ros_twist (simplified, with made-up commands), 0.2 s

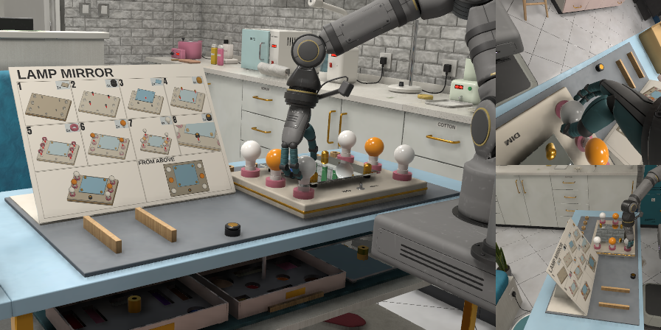R 361 192 946, 12 -44 -89, -22 86 -46, 48, tips 13 9 104, 20 69 105, 5 70 105. Base. Camera -549 951 1234, 80 -55 -24, -56 -83 4

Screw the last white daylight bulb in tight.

twist: {linear: {x: -0.005, y: -0.005, z: -0.003}, angular: {x: 0.01, y: -0.01, z: 2.09}}
gripper: {position: 0.049}
thumb: {thumb_x: 0.000, thumb_y: 0.000, thumb_z: 0.000}
index: {index_x: 0.000, index_y: 0.000, index_z: 0.000}
middle: {middle_x: 0.000, middle_y: 0.000, middle_z: 0.000}
cmd_vel: {linear: {x: 0.000, y: 0.000}, angular: {z: 0.00}}
